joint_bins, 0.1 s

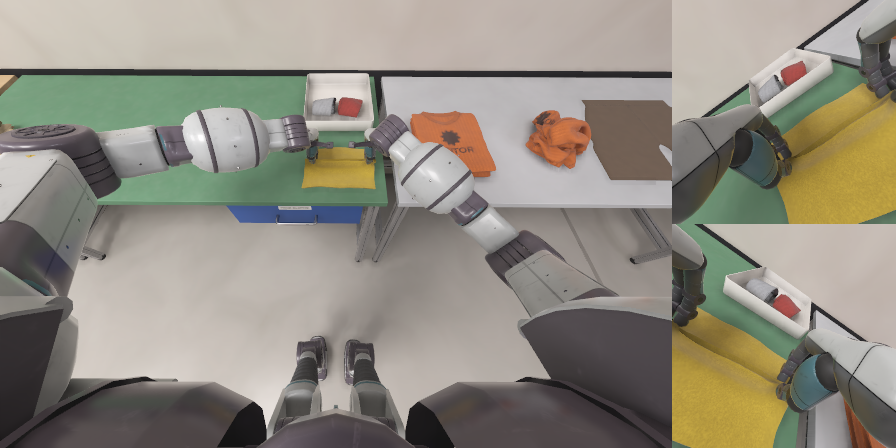R joints 42 29 -45 97 16 -73 46, 728 -126 851, 2 0 -100, 100 -3 2, 0, tips 23 51 151, 29 74 154, 6 71 154. L joints 77 37 -95 95 31 -59 76, 730 90 849, 2 -1 -100, -100 3 -2, 0, tips 23 -51 151, 30 -73 154, 6 -71 153. Torso joints 555. Base. Head 0 63. Camera 110 0 1514, 46 0 -89, 0 -100 0

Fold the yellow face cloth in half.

129 129 129 130 129 126 128 0 128 128 128 128 128 128 128 127 128 129 129 129 130 129 125 127 0 128 128 128 128 128 128 128 129 128 128 128 128 128 128 128
